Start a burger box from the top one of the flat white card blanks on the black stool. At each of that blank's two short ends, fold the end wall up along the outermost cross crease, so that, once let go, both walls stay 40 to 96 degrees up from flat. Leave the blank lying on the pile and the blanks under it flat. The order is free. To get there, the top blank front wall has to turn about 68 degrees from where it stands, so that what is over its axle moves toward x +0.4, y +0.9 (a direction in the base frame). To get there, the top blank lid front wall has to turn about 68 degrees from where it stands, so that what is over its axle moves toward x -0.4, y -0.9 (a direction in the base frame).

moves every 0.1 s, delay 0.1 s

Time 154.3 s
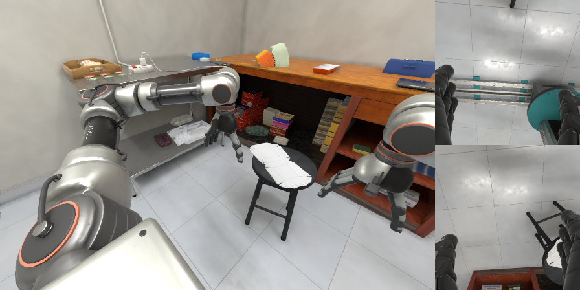C534 R588595313500600500431500573126t500425645i523574647m500574647r477574647e624546236 L508595373500600500569500427126t500576645i523426647m500426647r477426647e424550363

hold
Li500498499r500498499
Li500490495r500490495
Li500486493r500486493
Li500480489r500480489
Li500485491r500485491
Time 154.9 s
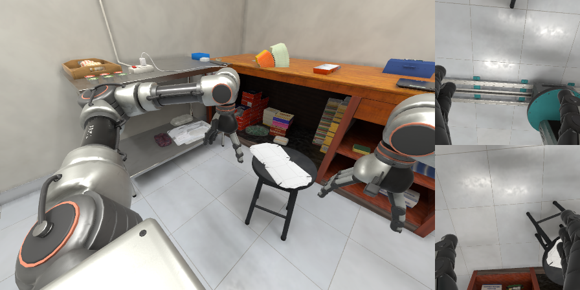C534 R588595313500600500431500573126t500425645i523574647m500574647r477574647e624546236 L508595373500600500569500427126t500576645i523416642m500426647r477416642e424550363

Li500487491r500487491
Li500491492r500491492
hold
Li500496497r500496497
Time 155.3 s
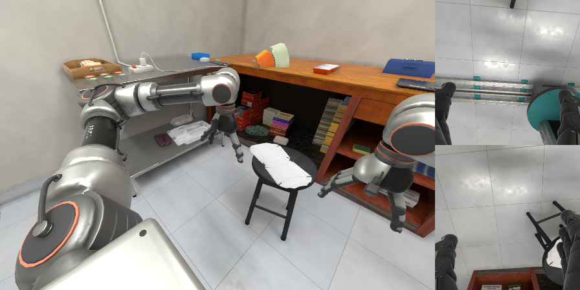C534 R588595313500600500431500573126t500425645i523574647m500574647r477574647e624546236 L508595373500600500569500427126t500576645i523400631m500426647r477400631e424550363

B500502497
B500508490
B500516481
B500525472
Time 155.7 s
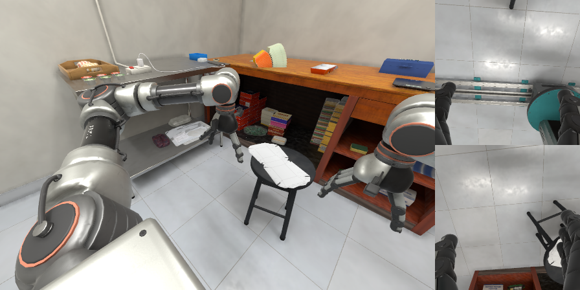C534 R588595313500600500431500573126t500425645i523574647m500574647r477574647e624546236 L508595374500600500569500427126t500576645i523397629m500426647r477397629e423550362

B499533463
B497540454
B496546446
B494552440
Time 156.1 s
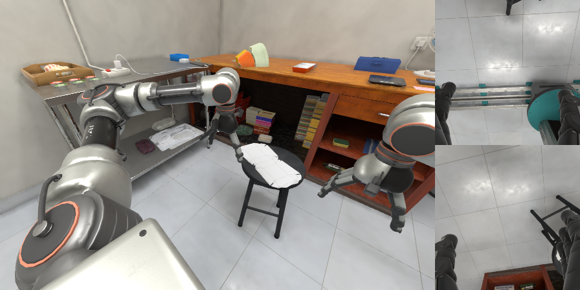C534 R588595313500600500431500573126t500425645i523574647m500574647r477574647e624546236 L508595374500600500569500427126t500576645i523397629m500426647r477397629e424550363

B490557435
B486561431
B483564428
B479565426
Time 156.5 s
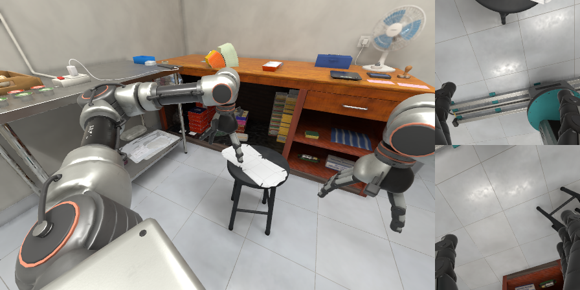C534 R588595313500600500431500573126t500425645i523574647m500574647r477574647e627546238 L508595374500600500569500427126t500576645i523397629m500426647r477397629e423550359

B474564425
B471561425
B469558427
B468553431
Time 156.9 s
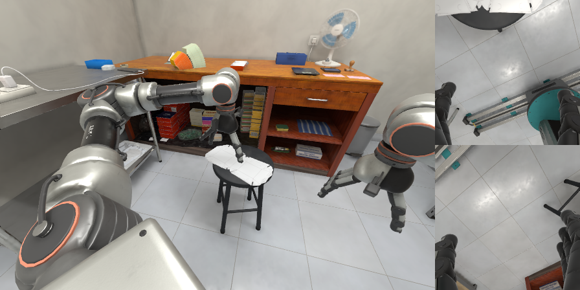C534 R588595313500600500431500573126t500425645i523574647m500574647r477574647e624546236 L508595373500600500569500427126t500576645i523397629m500426647r477397629e424550363

B467547435
B467541440
B470535446
B473529454
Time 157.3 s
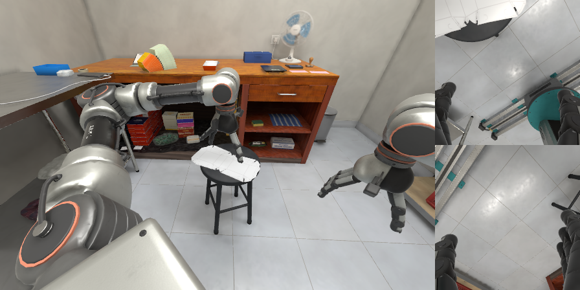C534 R588595313500600500431500573126t500425645i523574647m500574647r477574647e624546236 L508595374500600500569500427126t500576645i523397629m500426647r477397629e424550363

B477522462
B482516471
B488511480
B494506490
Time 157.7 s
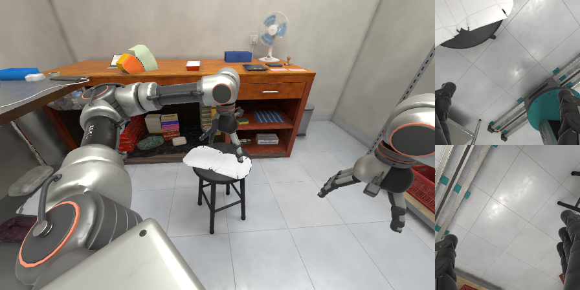C534 R588595313500600500431500573126t500425645i523574647m500574647r477574647e624546236 L508595374500600500569500427126t500576645i523397629m500426647r477397629e424550363

hold
hold
L497503504500499499500t500497500m500503500
L493507510501498498500t500492500m500508500
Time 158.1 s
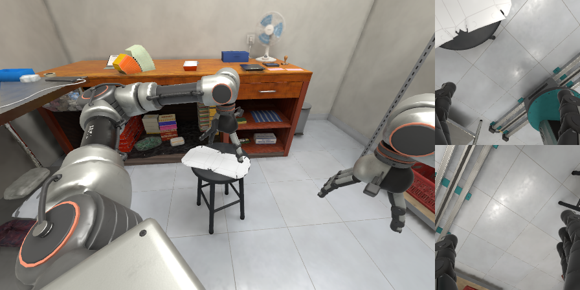C534 R588595313500600500431500573126t500425645i523574647m500574647r477574647e624546236 L508595374500600500569500427126t500575645i523397629m500426647r477397629e423550363

L488512516501497497500t500488500m500512500
L486515520501496496500t500489500m500511500
L482518525502494494500t500491500m500511500
L479521530502494493500t500493500m500511500
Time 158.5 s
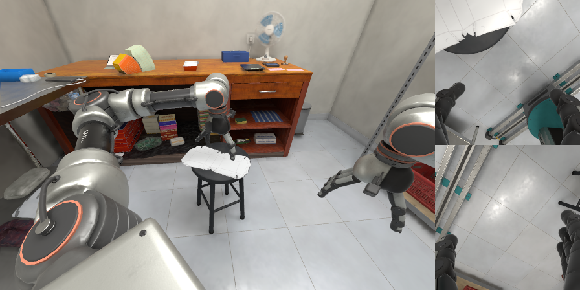C534 R588595313500600500431500573126t500425645i523574647m500574647r477574647e624546236 L501602383507600502574496432105t500562646i523397629m500440647r477397629e415555359

L476523533502493493500t500494500m500511500
L475524535502492493500t500494499m500511499
L474525536502492492500t500493499m500511496
L474526536502493492500t500493499m500512491
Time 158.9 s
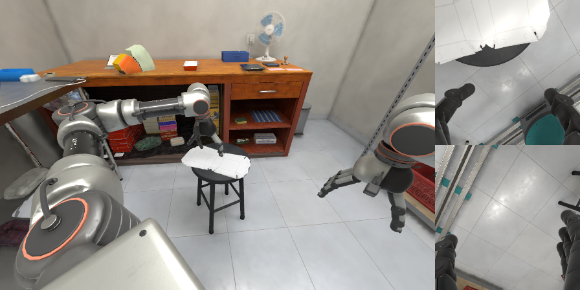C534 R588595313500600500431500573126t500425645i523574647m500574647r477574647e624546236 L493611396516599504579490439087t500557645i523397629m500452646r477397629e408559355

L474526536502493492500t500492500m500513486
L475526536502492492500t500491499m500505494
L475525536502492492500t500491496m500504494
L474525536501492492500t500490492m500502496
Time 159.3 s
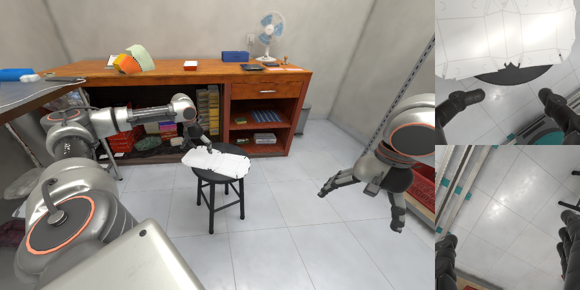C534 R588595313500600500431500573126t500425645i523574647m500574647r477574647e624546236 L480624415528595509584480449064t500546644i523397629m500465635r477397629e401563350

L475526536501493492500t500491489
L475526536501493492500t500493491
L476525535501493492500m500500499
L478523533501493492500t500498496
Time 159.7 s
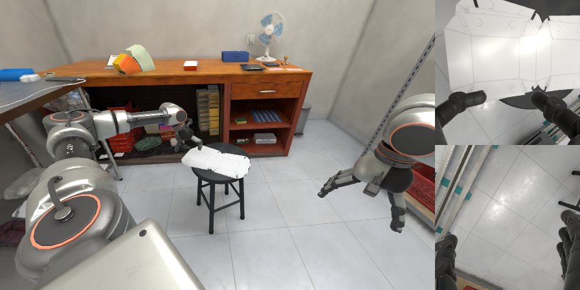C534 R588595313500600500431500573126t500425645i523574647m500574647r477574647e624546236 L470634428537592512586471457051t500537634i523397629m500468631r477397629e402564351

L480521529501494493500t500498496
L482518526501495494500t500498500m500502499
L486515522500495495500t500498502i500502502m500507498r500502502e515500511
L489512517500496496500t500500499i500500499m500499500r500500499e514499511
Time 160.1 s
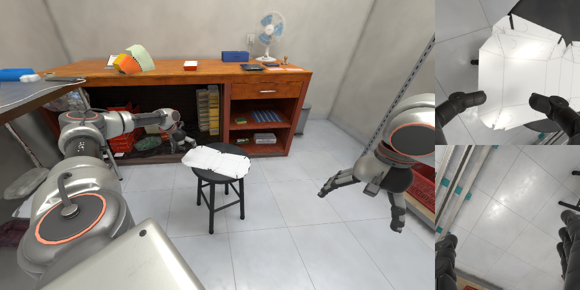C534 R588595313500600500431500573126t500425645i523574647m500574647r477574647e624546236 L461644442546587516585461465047t500534631i523398629m500470630r477398629e409565356

L492508513501497497500t500500498m500498501
L494506510500498498500
L495504506i500496496r500496496
L498503503i500496496r500496496
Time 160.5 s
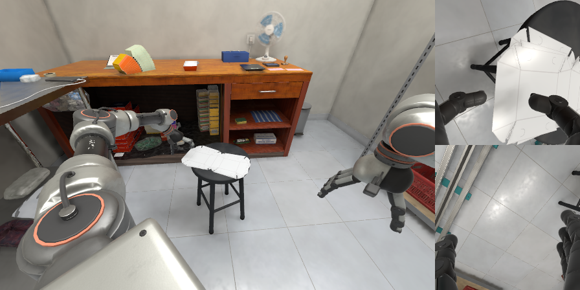C534 R588595313500600500431500573126t500425645i523574647m500574647r477574647e624546236 L459647447549585517585458468048t500534629i523401632m500468631r477401632e413565358

Lr500496496
hold
hold
L504504500
L509510500500501499500r500496496
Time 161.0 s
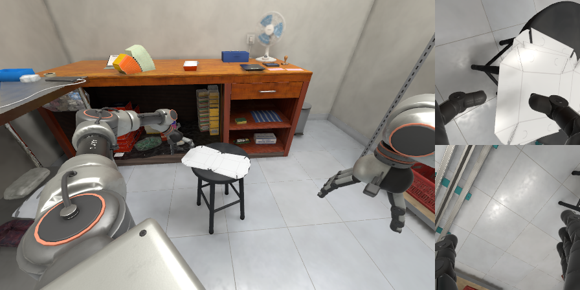C534 R588595313500600500431500573126t500425645i523574647m500574647r477574647e624546236 L459647447549586518585458468048t500534629i523401632m500468631r477401633e414566359

L511515499
L510517498i500496496
L507513498r500496496
L506509498
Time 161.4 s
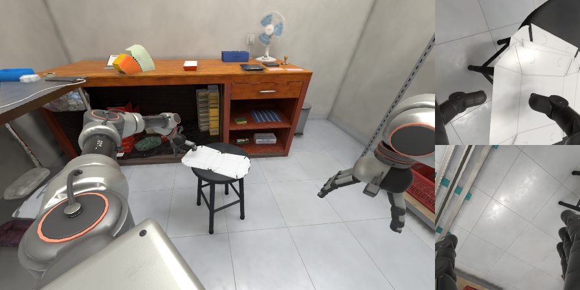C534 R588595313500600500431500573126t500425645i523574647m500574647r477574647e624546236 L462653446550585517584457467048t500534629i523401632m500468631r477402633e417567360

L506505498i500496496
L506504498r500496496
L505504498
L504504498i500496496
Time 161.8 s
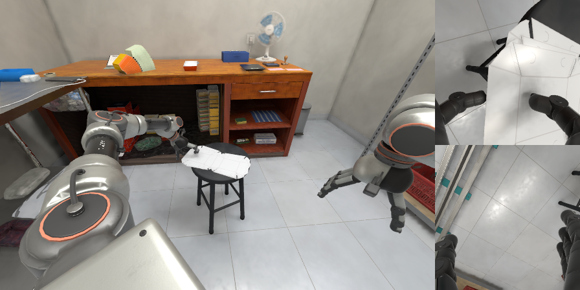C534 R588595313500600500431500573126t500425645i523574647m500574647r477574647e624546236 L465656446550585517584457467048t500534629i523401633m500468631r477402633e418568361

L502504499
L500504500r500496496
Li500496496
hold
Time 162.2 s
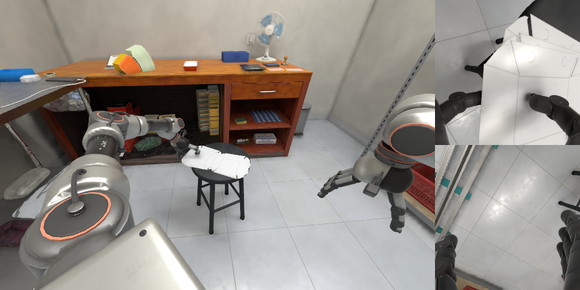C534 R588595313500600500431500573126t500425645i523574647m500574647r477574647e624546236 L466657445550585517584457467049t500534629i523402633m500468631r477402633e419569361

Lr500494494
Lt500499501
L500502500501500502500i500496496
L499500500502500507500r500496496
L499499500504500512500
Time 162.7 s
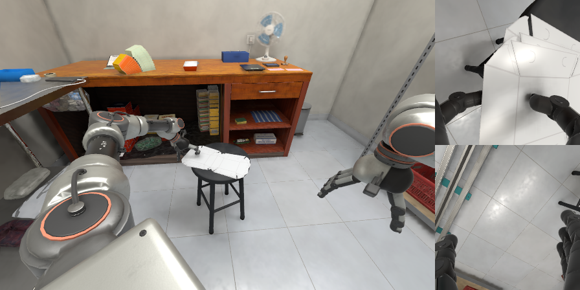C534 R588595313500600500431500573126t500425645i523574647m500574647r477574647e624546236 L466657445548586518585459467049t500534629i523402633m500468631r477401632e418568361

L499498500506500515500t500498501i500494494
L500498500506500515500
L500498500506500515500
L500498500506500515500i500496496r500496496
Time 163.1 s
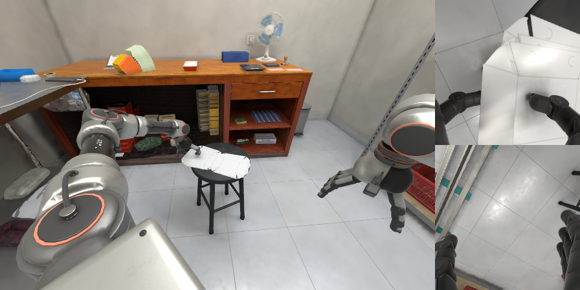C534 R588595313500600500431500573126t500425645i523574647m500574647r477574647e624546236 L466655445530592525591480464049t500534629i523401632m500468631r477402633e416566360

L500499500506500515500
L500499500505500514500t500499500
L500500500503500509500
Lr500496496
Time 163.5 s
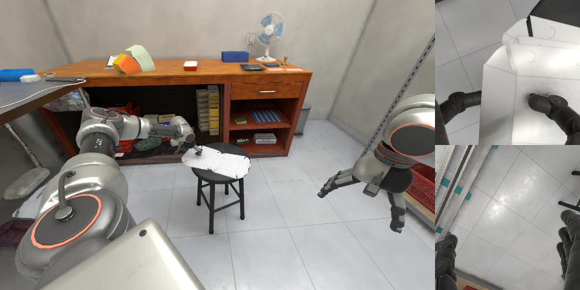C534 R588595313500600500431500573126t500425645i523574647m500574647r477574647e624546236 L466654445511594532593502464048t500533629i523402633m500468631r477402633e417565360

L499501500501500501500i500496496
Lt500500501
Lt500501501
L500501500500500501500t500499501m500503500
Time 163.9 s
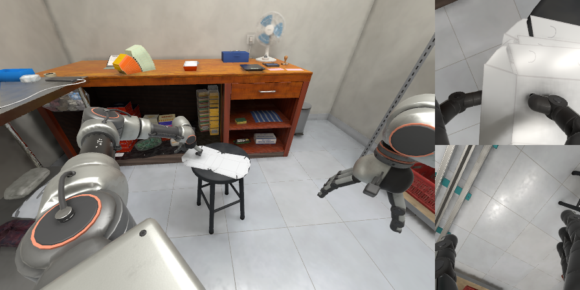C534 R588595313500600500431500573126t500425645i523574647m500574647r477574647e624546236 L466654445510594533593503464047t500533629i523402633m500468631r477402633e416565360

L502501500502500505500t500493500m500508499
L505500499503500508500t500490500m500512499
L505500498503500509500t500487500m500512499
L504501498503500508500t500489500m500502500
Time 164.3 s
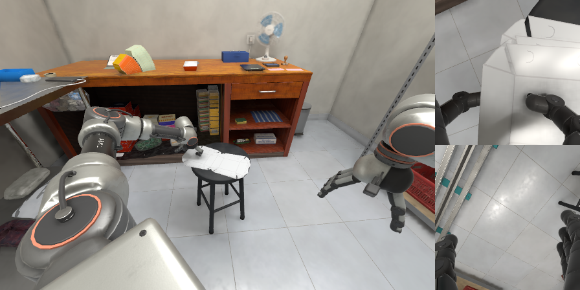C534 R588595313500600500431500573126t500425645i523574647m500574647r477574647e624546236 L467653445504594535593510464037t500528629i523402633m500474631r477402633e418565361

L502501499502500505500t500492500m500496500
L500502500t500494500
L500502500500500499500t500504499i500496496m500506498
L500502500499500498500t500500497i500498498m500518493r500498498
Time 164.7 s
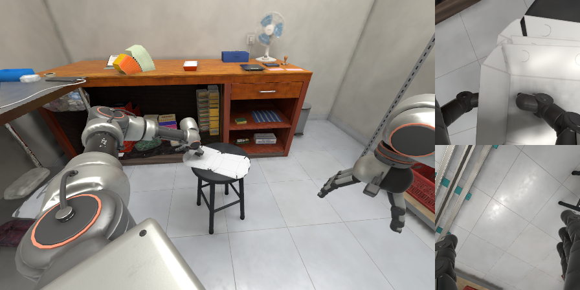C534 R588595313500600500431500573126t500425645i523574647m500574647r477574647e624546236 L468653444497593538592517464026t500518629i523402633m500475631r477402633e419565361

L499501500499500497500t500494494i500501501m500526487r500501501
L500499501499500497500t500491494i500504503m500523487r500504503
L500498501t500491497i500506504m500512496r500505504
L500499500t500496501i500507505m500499506r500507505
